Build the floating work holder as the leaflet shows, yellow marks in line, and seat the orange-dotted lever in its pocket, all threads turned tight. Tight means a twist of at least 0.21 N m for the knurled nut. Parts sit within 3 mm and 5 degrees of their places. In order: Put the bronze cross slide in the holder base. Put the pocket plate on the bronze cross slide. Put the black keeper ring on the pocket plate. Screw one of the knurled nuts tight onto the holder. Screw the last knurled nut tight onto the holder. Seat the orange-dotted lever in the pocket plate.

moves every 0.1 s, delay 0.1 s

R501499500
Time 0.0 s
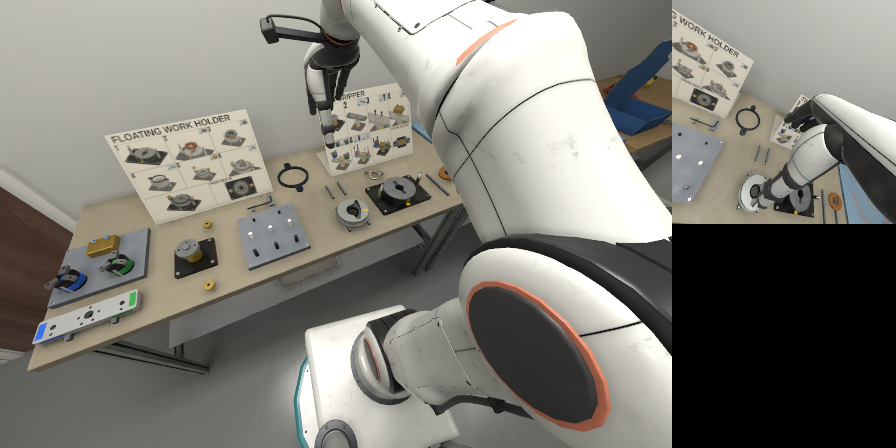C552 R490568388500600499475501597136t521485675i530648677m506649678r482650673l460647646e532528262

hold
Ri501500500m501500500r500485502l500497502
Ri503500500m502500500r501441491l502469509
R500500499m503500500r502416458l509424494
Ri503501500r503429424l511414454
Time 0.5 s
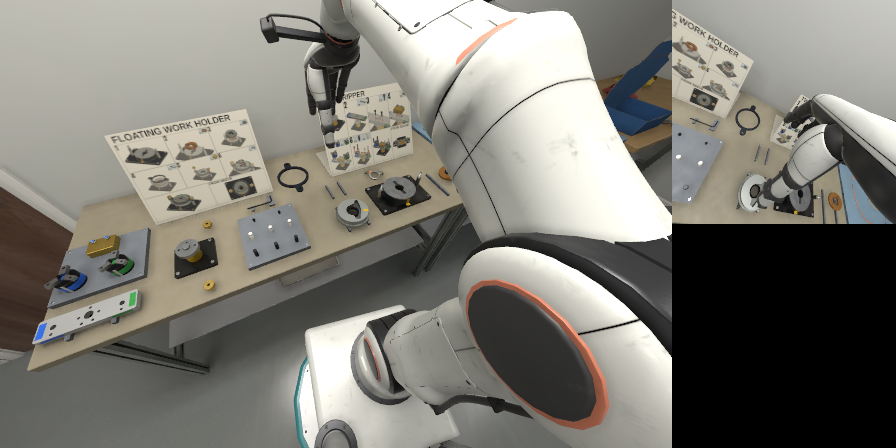C552 R490568388500600499476501597136t521485675i532648677m507649678r483608670l461627654e532528262

Rr501468434l507445436
Rr501494465l501486451
Rr501500492l500502478
R501500500i500499500r501500497l501501492
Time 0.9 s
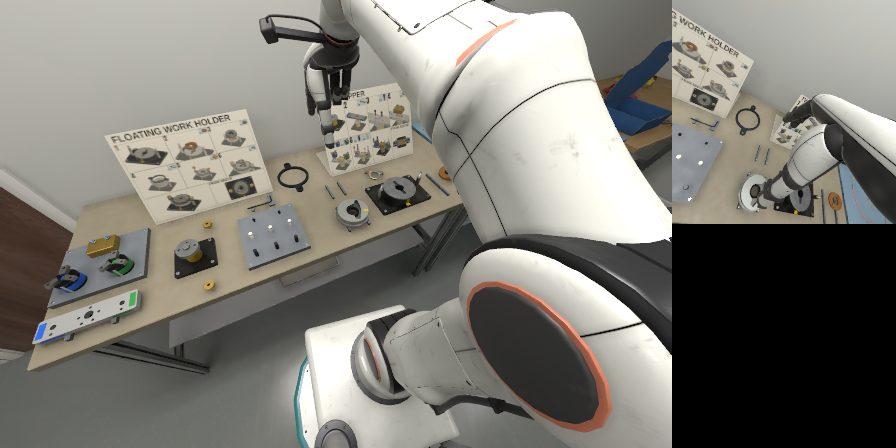C552 R490568388500600499476501597136t521484675i534648677m509649678r485557596l469555591e532528262

R507502503500499500500t500506502i500494501m500494500l501500495
R516507506500498499500t500511502i500489501m500488500
R527513511500498499500t500511501i500493499m500488500
R537517515500497498500t500511500m500488500
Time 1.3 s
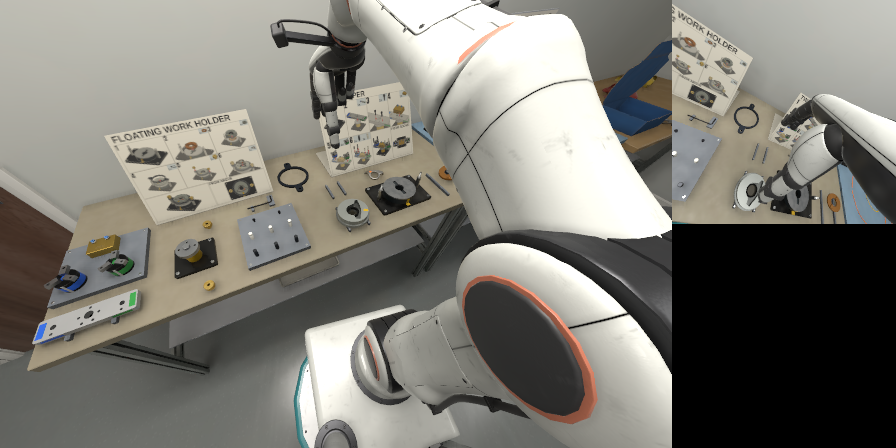C552 R494570390501600499474501596125t522493677i534637680m509640678r486557594l470555585e531528263

R544519519500496498500t500509499i500494498m500488500
R545520519500495498500t500511500i500489500m500488500
R546521519501496497500t500511500i500488500m500490500
R546521519501496497500t500505500i500494500m500495500
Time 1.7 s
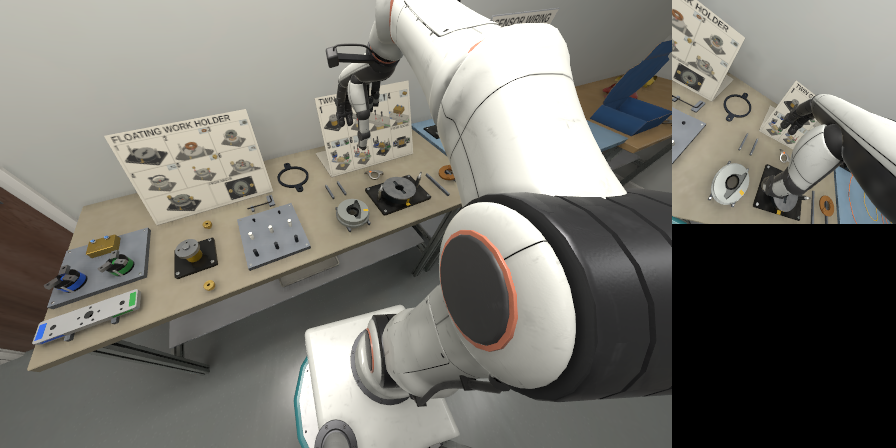C552 R512579398504600499467502594099t522505677i534627678m509626678r486557594l470555585e529528267

R545521519501496497500t500504500i500496500m500497500
R545521519501496497500i500499500
R547522519501496497500t500509500i500495500m500495499r500501497l501500498
R547522519500495497500t500501500i500499500m500499500r500501500l501500500
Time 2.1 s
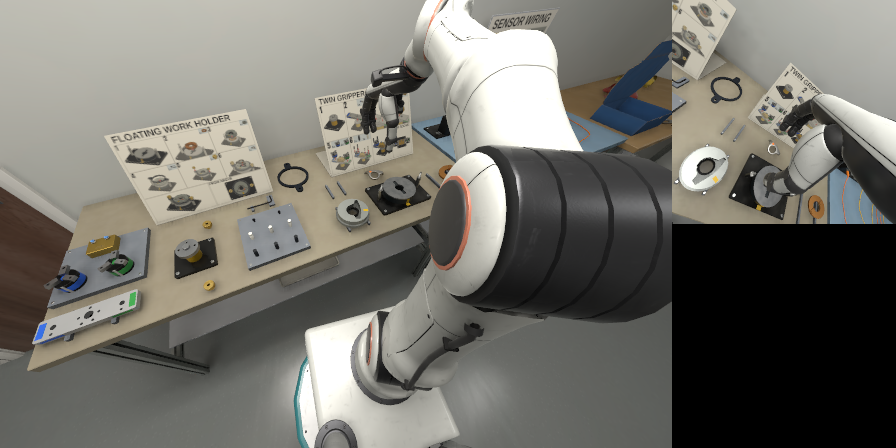C552 R532588407507600500461503592089t522511677i533622678m509621678r486557593l470555585e529528275

R546521518500495497500m500501500r500500501
R545521518501496497500i500502500l500500501
R545522518502496497500
R545522519501496497500
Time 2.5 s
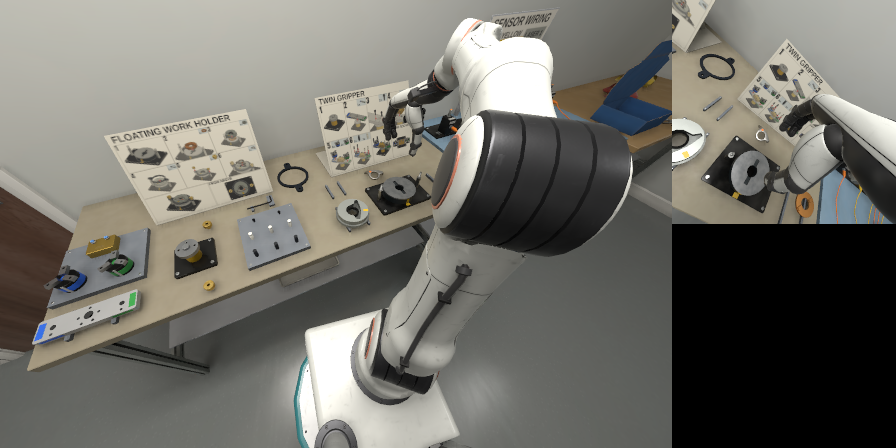C552 R552598415510599501454504589088t522512677i534621678m509621678r486557594l470555585e533529288

R546521519501496497500
R546521519501495497500
R545521518501495496500
R544521518502496496500
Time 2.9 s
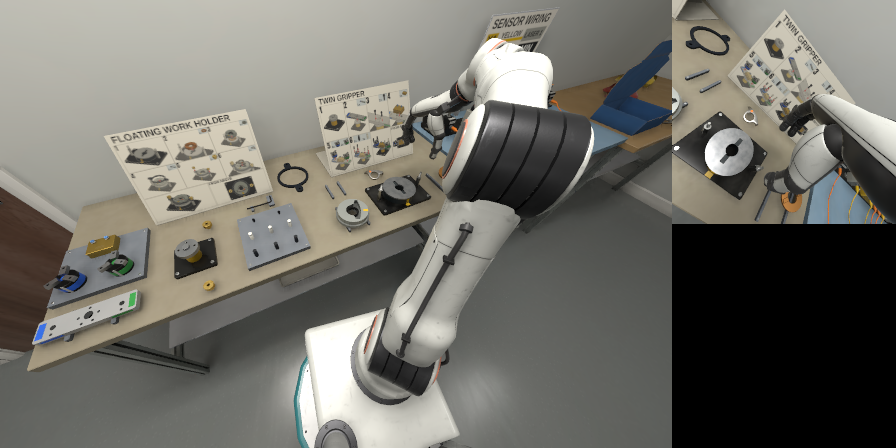C552 R570606423513599502448505585088t522512677i534621678m509621678r486557594l470555585e541533302

R544521518502496497500
R545521517501496497500
R545523518501495497500
R543525518502495497500
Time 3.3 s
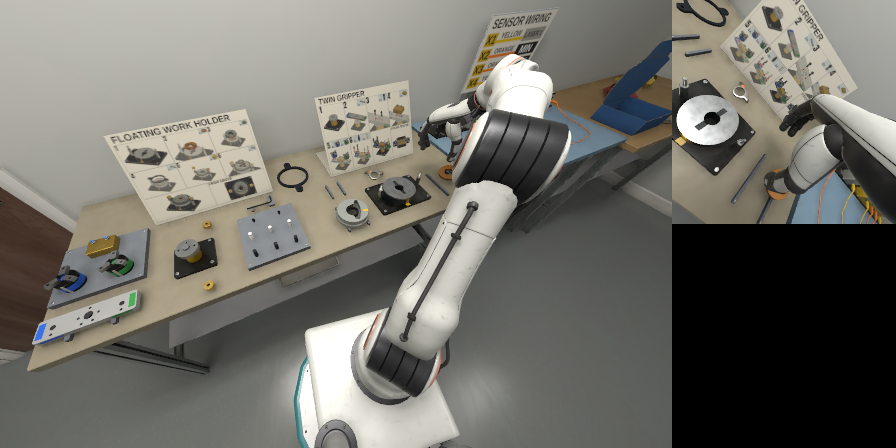C552 R589616431517598504443506582088t522512677i533621678m509621678r486557594l470555585e552542315

R541528517502496497500
R539531516502496497500
R536531514502496497500
R532530512502496498500
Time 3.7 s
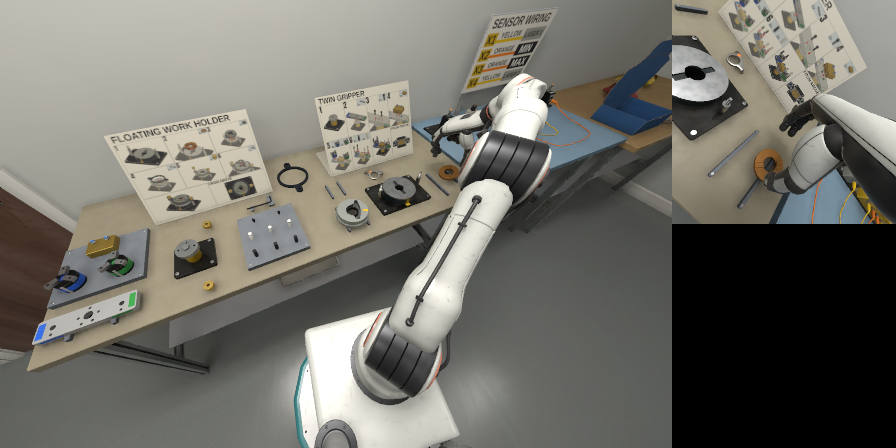C552 R610630440520598507436507577088t522512677i533621678m509621678r486557594l470555585e564555326

R522527508502497498500
R510522504
R501512500
hold
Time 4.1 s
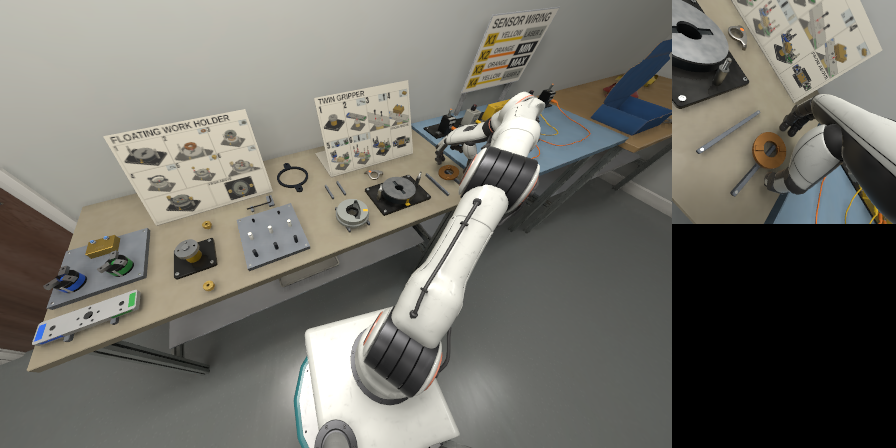C552 R618641443521597509434507575088t522512677i533621678m509621678r486557594l470555585e571566332

R499499499
hold
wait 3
R498497498
hold
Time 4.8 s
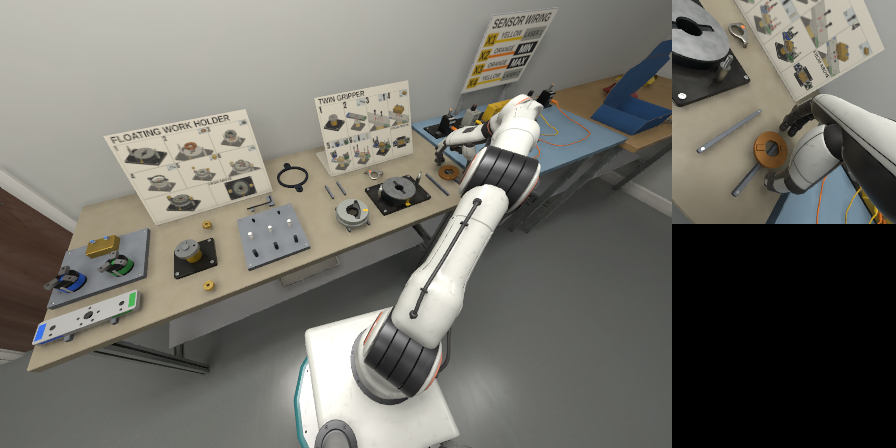C552 R618642443522597510434507575088t522512677i533621678m509621678r486557594l470555585e570566332

hold
hold
hold
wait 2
R498499499
